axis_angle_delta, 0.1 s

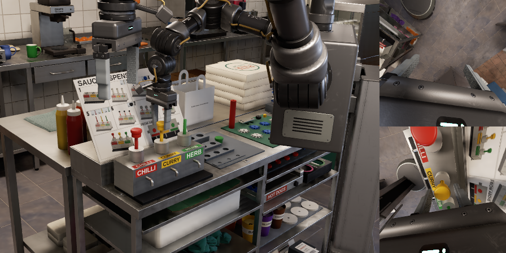R 542 -138 212, 0 0 -100, 87 -49 0, 52. L 388 501 523, 0 0 -100, 0 100 0, 110. Base. Camera 23 1252 746, 27 -90 -34, -95 -30 3

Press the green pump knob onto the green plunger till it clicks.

right position: -0.1 0.0 0.9
left position: -0.1 0.0 0.0; rotation: -0.03 -0.89 -0.46 0.1
base: 0.0 0.0 0.0
